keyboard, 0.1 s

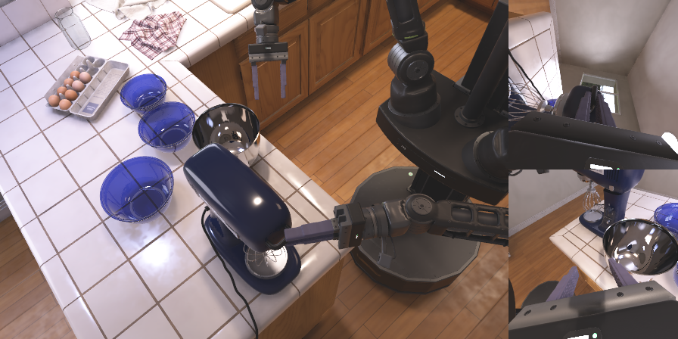R -48 868 817, -2 69 -72, -100 -7 -4, 66. L -8 768 326, -99 1 -14, -1 -100 3, 13. Camera 1078, -9 84 54, 99 11 0

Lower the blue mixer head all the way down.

L> f5 i1 j1 x12
